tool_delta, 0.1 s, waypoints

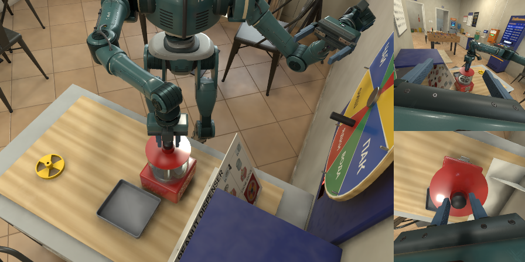R -38 771 486, 0 100 0, 100 0 4, 42. L 356 525 654, -79 7 -61, -60 8 79, 110. Base. Camera 1037, 5 82 57, 100 -6 0

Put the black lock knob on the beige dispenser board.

R499500500500501513500 L499500501 B500500500
